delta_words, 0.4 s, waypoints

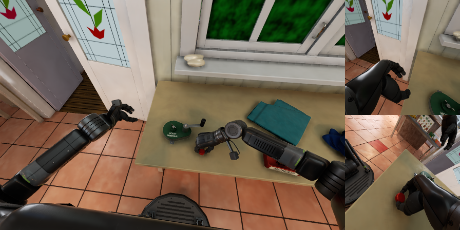R 146 662 288, 0 100 0, -100 0 7, 13, tips 15 26 124, 16 64 125, 7 44 63, -10 42 56, -22 42 51. L -188 515 405, 55 77 33, 51 0 -86, 43, tips 15 -18 124, 24 -76 125, 6 -75 125, -10 -40 66, -22 -39 60. Base. Head 7 51. Camera 680, 0 79 62, 100 0 0

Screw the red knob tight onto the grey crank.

R left 16 up 64 away 24 cw 1 close 13t503529490i504474489m500500500r500500500l500500500 L away 1 tipaway 0 open 1t500500500i500500500m500500500l500500500 B500500500 E500500
